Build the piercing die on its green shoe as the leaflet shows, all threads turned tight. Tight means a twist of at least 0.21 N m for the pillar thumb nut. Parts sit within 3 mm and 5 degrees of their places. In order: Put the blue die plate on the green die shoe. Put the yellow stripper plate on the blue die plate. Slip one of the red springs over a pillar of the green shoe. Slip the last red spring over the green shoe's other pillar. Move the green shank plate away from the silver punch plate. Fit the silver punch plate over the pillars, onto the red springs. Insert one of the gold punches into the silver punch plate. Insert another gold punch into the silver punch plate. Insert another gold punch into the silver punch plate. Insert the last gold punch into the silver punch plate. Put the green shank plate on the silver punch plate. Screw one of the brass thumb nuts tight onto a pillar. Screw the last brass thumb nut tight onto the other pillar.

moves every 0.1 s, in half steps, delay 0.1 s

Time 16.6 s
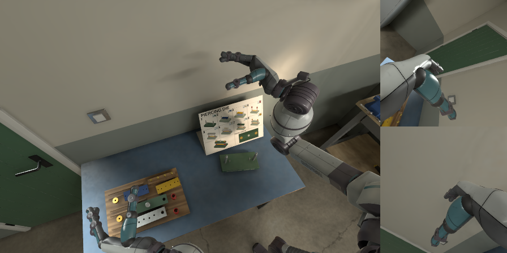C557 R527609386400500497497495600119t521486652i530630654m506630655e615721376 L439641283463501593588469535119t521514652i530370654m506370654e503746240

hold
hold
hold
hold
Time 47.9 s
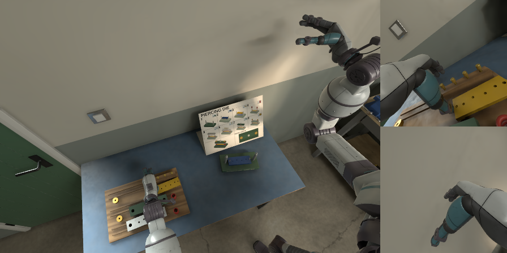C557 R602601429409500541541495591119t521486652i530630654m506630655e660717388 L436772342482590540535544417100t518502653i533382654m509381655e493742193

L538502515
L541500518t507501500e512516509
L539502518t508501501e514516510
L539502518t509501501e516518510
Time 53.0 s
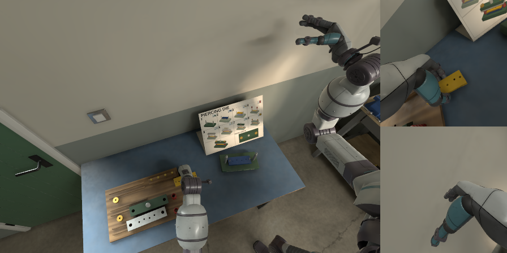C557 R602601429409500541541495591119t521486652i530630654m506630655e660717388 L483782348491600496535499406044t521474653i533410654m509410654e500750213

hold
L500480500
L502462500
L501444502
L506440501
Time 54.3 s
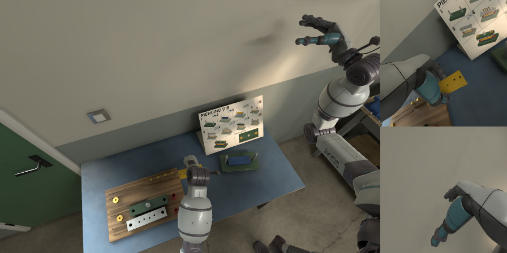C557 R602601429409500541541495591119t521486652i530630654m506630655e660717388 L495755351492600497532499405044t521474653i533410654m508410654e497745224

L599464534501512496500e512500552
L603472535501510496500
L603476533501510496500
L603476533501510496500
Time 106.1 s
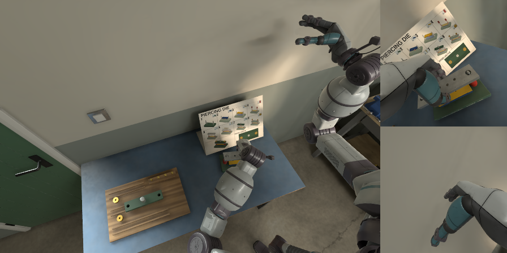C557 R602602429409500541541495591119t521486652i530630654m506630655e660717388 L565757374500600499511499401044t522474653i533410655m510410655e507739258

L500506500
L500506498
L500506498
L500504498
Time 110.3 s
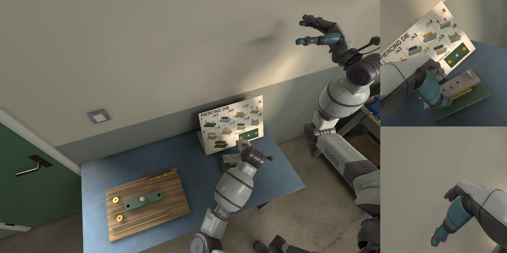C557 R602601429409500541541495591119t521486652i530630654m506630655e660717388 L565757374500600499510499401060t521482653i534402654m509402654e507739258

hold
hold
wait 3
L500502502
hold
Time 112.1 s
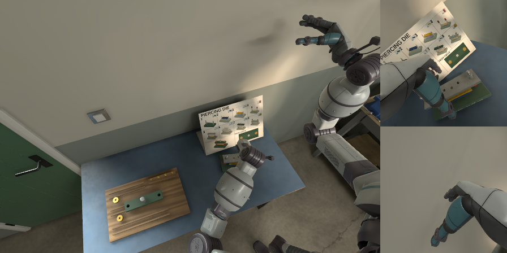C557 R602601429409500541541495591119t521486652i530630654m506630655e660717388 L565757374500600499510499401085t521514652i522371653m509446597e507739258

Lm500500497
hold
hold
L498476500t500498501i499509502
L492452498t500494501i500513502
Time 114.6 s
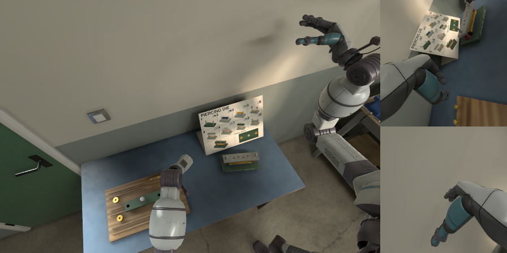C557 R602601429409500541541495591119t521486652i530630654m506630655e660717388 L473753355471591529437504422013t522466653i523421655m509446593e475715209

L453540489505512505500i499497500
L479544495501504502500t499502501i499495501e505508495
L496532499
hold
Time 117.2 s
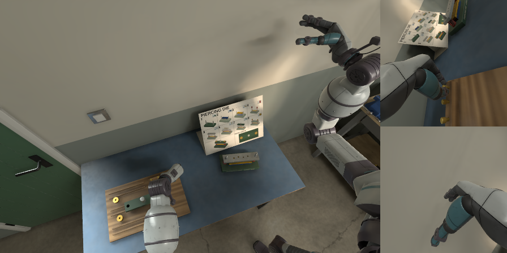C557 R602601429409500541541495591119t521486652i530630654m506630655e660717387 L464770353470589533431504427000t521456654i524427656m509445593e478720208

Lt501491497i501509497m500501496
Lt501491497
Lt501491497m500500496
Li502509497m500500496
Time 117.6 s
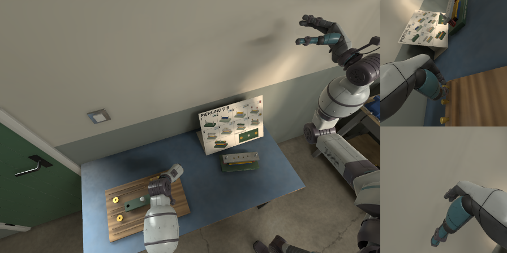C557 R602601429409500541541495591119t521486652i530630654m506630654e660717387 L464770353470590533431504427000t521455653i524427655m509446590e478720208

Lm500500496
Lm500500496
L500496500
L500476500i501509497m500500496
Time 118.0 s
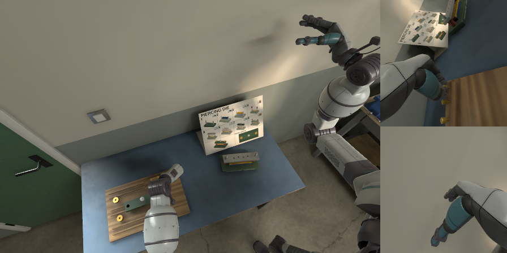C557 R602601429409500541541495591119t521486652i530630654m506630654e660717387 L464770353470589533431504427000t522455653i525428655m509446585e478720208

L504450501
L521434505500498500500m500500496
L545434509500496500500
L572448515500494500500
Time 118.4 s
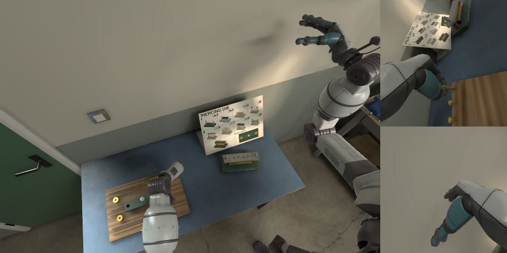C557 R602601429409500541541495591119t521486652i530630654m506630655e660717387 L467760353470589533432505427000t522455653i524428655m509446581e476716208

L594460520500492500500m500498498e497494514
L605468525500492498500e501500523
L607468526500492498500
L607470524500492498500
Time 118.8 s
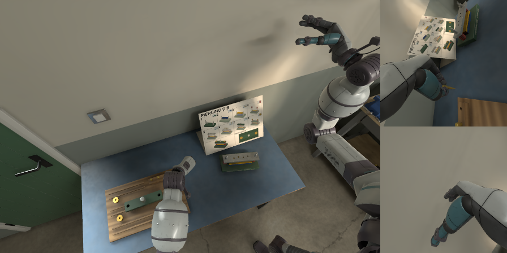C557 R602601429409500541541495591119t521486652i530630654m506630655e660717387 L485752357468589532436505423000t522455653i524428655m509444578e476716212

L606470523498490500500
L606468523500490500500
L606468523500492500500
L606470523500492500500
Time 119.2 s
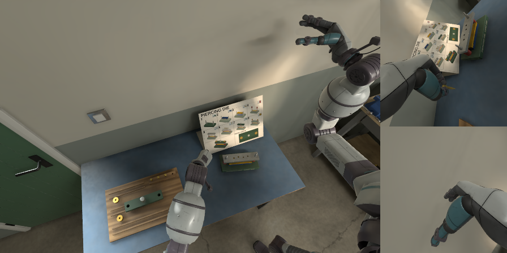C557 R602601429409500541541495591119t521486652i530630654m506630655e660717387 L507746362466589529442505419000t522455653i524428655m509444578e479719222

L605468525500492500500
L606468523500490500500
L606470523500490500500
L607470524500492500500
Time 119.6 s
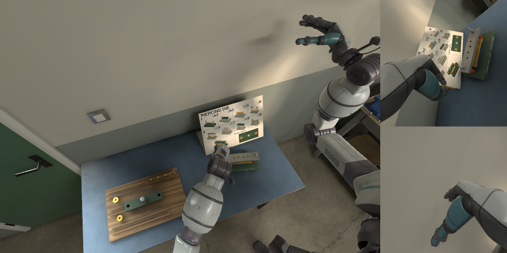C557 R602601429409500541541495591119t521486652i530630654m506630655e660717387 L528739366465590527448505415000t522455653i524428655m509444578e484723237

L606474523500492500500e533506584
L596490521500490500500
L582512520500490500500
L561540512
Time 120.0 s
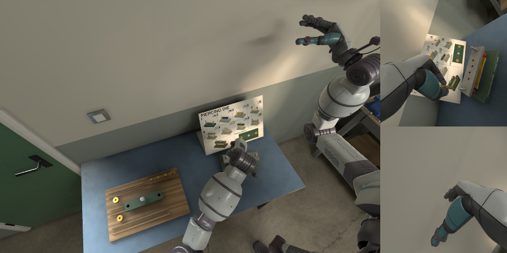C557 R602601429409500541541495591119t521486652i530630654m506630655e660717388 L548736371463590524453505412000t522455653i524428655m509444578e492725252

L539556507
L518558502
L506550501
L500530500
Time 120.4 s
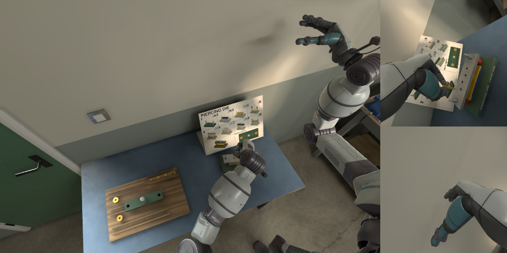C557 R602601429409500541541495591119t521486652i530630654m506630655e660717388 L556746372463590524455505411000t522455653i524428655m509444578e496732252

L500514500
L500502500
hold
hold
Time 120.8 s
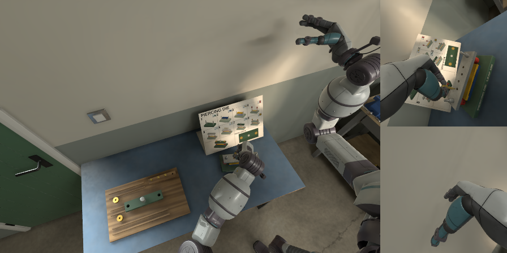C557 R602601429409500541541495591119t521486652i530630654m506630655e660717388 L556749372463590524455505411000t522455653i524428655m509444578e497733251

hold
L500508498503500497500
L501516496503500495500
L501522496
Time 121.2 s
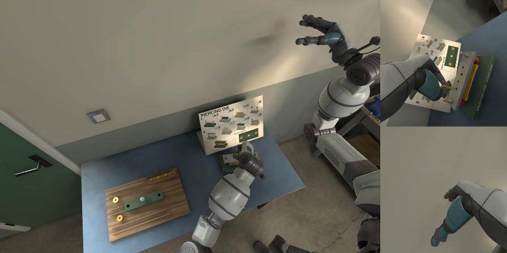C557 R602602429409500541541495591119t521486652i530630654m506630655e660717388 L556751372464590525455507411000t522455653i524428655m509444578e497734249

L500522500
L500528500
L500530500
L498530500e501508488
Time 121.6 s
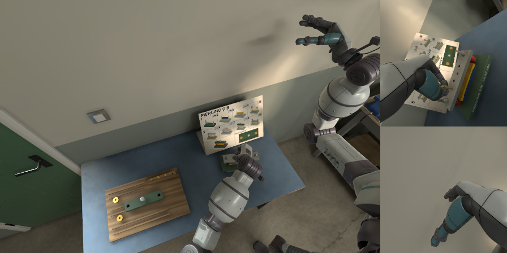C557 R602601429409500541541495591119t521486652i530630654m506630654e660717388 L556756372465590525455507411000t522455653i524428655m509444578e498737247

L498530500e500506490
L500520500
hold
hold
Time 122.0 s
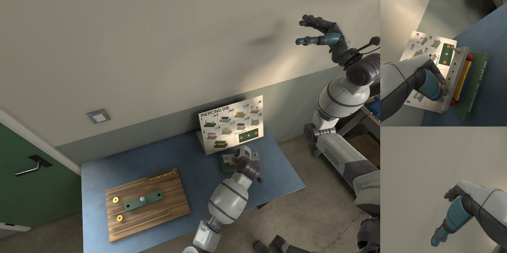C557 R602601429409500541541495591119t521486652i530630654m506630655e660717388 L556760372465590525455507411000t521455653i524428655m509444578e498738246

hold
Lt502493498i501507498
Lt500498499i500502499
Lt500501500i500499500
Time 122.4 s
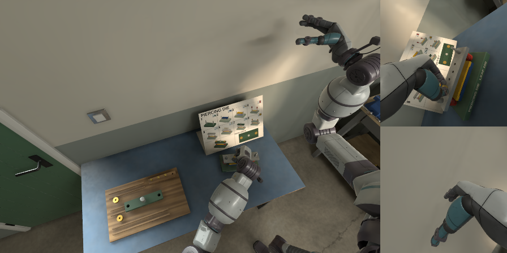C557 R602601429409500541541495591119t521486652i530630654m506630655e660717388 L556760372465590525455507411000t522456653i524427655m509444578e498738246

hold
Lt500501500i500499500
Lt500501500
Lt500503500i500497500
Lt500505500i499496500
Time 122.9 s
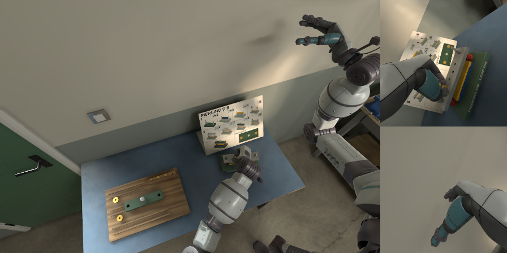C557 R602601429409500541541495591119t521486652i530630654m506630655e660717388 L556760372465590525455507411003t521457653i524425655m509444578e498738246

Lt500504500i499497500
Lt500502500i500499500
L500496500t500501500m500500501
L498474500t501502500i500498500m500500502
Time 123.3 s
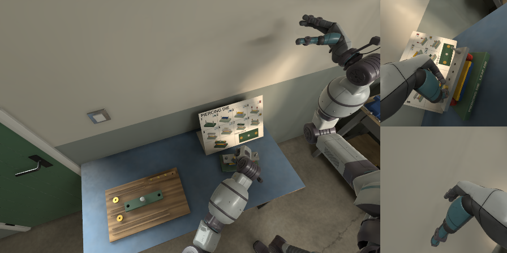C557 R602601429409500541541495591119t521486652i530630654m506630655e660717388 L556760372465590525455507411008t521461653i524422655m509444578e498738246

L494446499t500502500m500501505
L473426493t500503500i499497500m500501507
L446428487500502500500m500504508
L414454481500506500500t500502500m500501508
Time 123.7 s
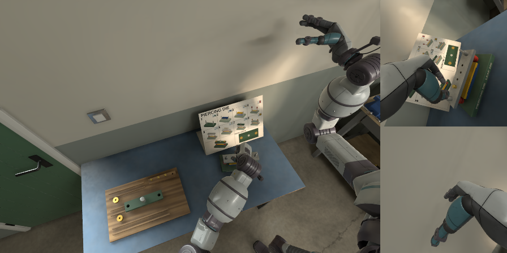C557 R602601429409500541541495591119t521486652i530630654m506630655e660717388 L551747371465590526454507411011t521464653i523419655m509446586e493731246

L394488477500510500500m500500506
L385512473498510500500m500498504
L385516475500510500500m500499503
L389516475500510502500e460466425
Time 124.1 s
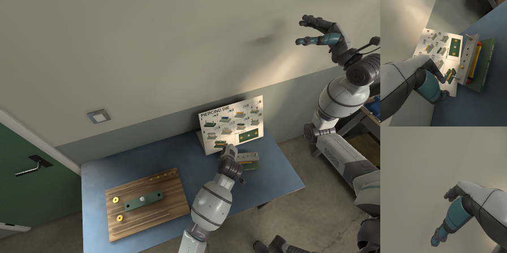C557 R601601429409500541541495591119t521486652i530630654m506630655e660717388 L529747366466590528448507415012t521465653i523419655m509445592e484725231

L389518475500508502500e465464430
L389516475500508500500
L387518475500508500500
L387520473500508500500
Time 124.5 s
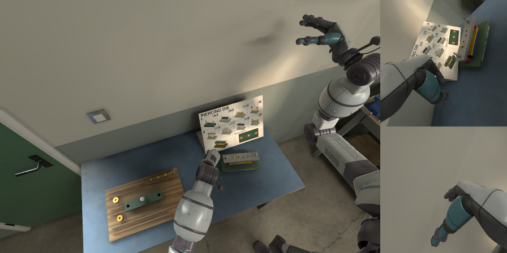C557 R602601429409500541541495591119t521486652i530630654m506630655e660717388 L506750361467590530443506418012t521465653i523419655m509445593e478718218

L387518473500508502500
L389518475500510502500
L389518475500510502500
L389518475500508500500
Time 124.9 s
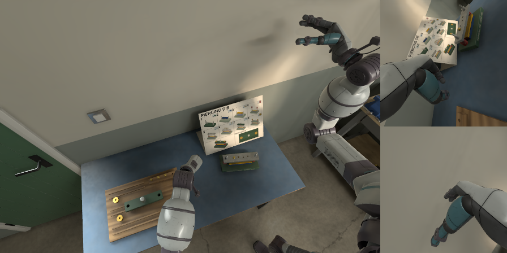C557 R602601429409500541541495591119t521486652i530630654m506630655e660717388 L483754356469589532437506422013t521465653i523419655m509445593e475714209

L389518475500508500500
L389516475500508502500
L395518475500508502500
L422524481500506502500
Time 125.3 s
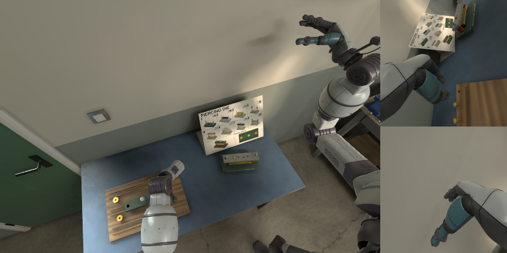C557 R602601429409500541541495591119t521486652i530630654m506630655e660717388 L461758351471589534432506426013t521465653i523419655m509445593e474712206

L451528488
L481522495
L492508498
Le498492501
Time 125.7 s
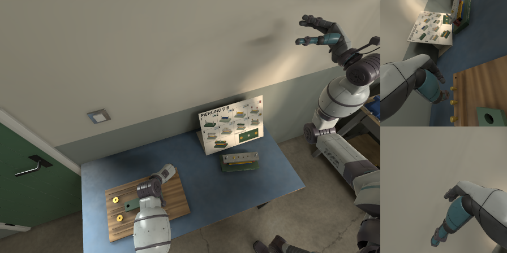C557 R602601429409500541541495591119t521486652i530630654m506630655e660717388 L454762349471589534431505427013t521465653i523419655m509445593e475713206

hold
hold
L500504500
hold
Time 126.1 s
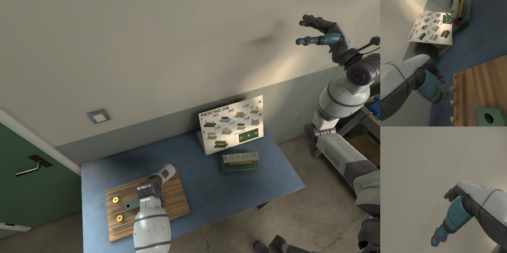C557 R602601429409500541541495591119t521486652i530630654m506630655e660717387 L454762349470589534432505427013t521465653i523419655m509445593e474712206

hold
L500512500
L502524500
L502532500498502500500
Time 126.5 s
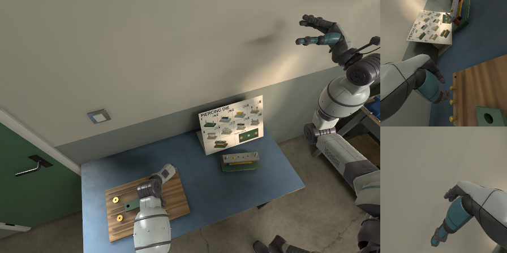C557 R602601429409500541541495591119t521486652i530630654m506630655e660717387 L454764349470589534432505427013t521465653i523419655m509445593e475714206

L500528500
L500526500500500500500
L500524500
L500514500
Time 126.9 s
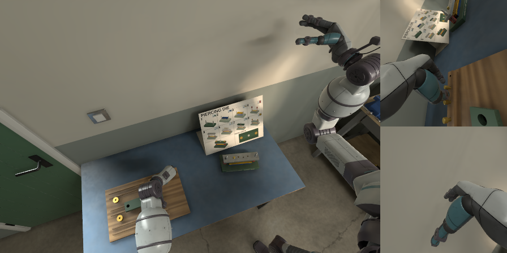C557 R602601429409500541541495591119t521486652i530630654m506630655e660717387 L454770349471590534431505428013t521465653i523419655m509445593e476716207

hold
hold
Lt500498500i500504500
Lt500496500i500505500
Li500505500
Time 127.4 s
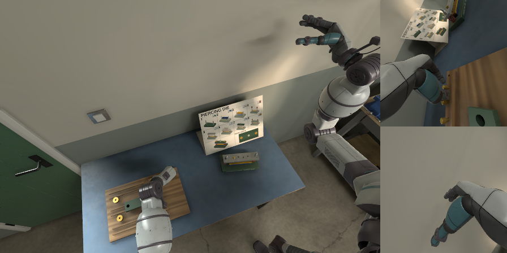C557 R602601429409500541541495591119t521486652i530630654m506630655e660717387 L454770349471589534431505428010t521463653i523422655m509445593e476716207

Li501505500
Lt500497501i501505500
Li501505500
Lt500496500i500505500
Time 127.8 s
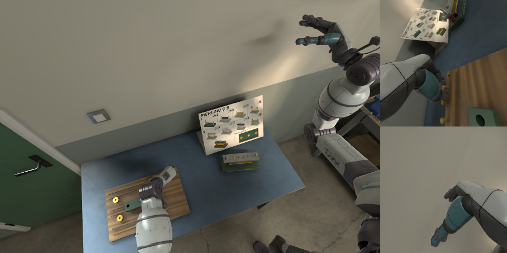C557 R602601429409500541541495591119t521486652i530630654m506630655e660717387 L454770349471589534431505428003t521460654i524427655m509445593e476716207

Lt500494500i500505500
Lt500498499i500502499
Lt501495499i501505498m500500499
Lt501492498i502509497m500501496
